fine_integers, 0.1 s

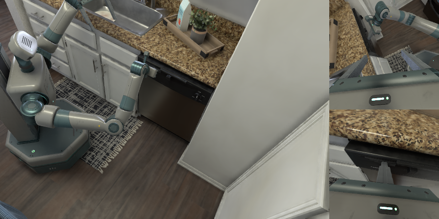R 764 -56 813, 52 58 -62, 74 -67 0, 0. L 484 56 1078, 38 -36 -85, -86 -47 -19, 128. Camera 439 -1048 1760, 26 56 -79, 96 -25 14
76394,-5551,81277,-23274,-10337,-11243,0,48351,5641,107765,24816,-15539,8057,12800

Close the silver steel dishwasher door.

77571,-4051,81610,-23051,-10263,-11587,0,48602,6068,107661,24841,-15475,8048,12800
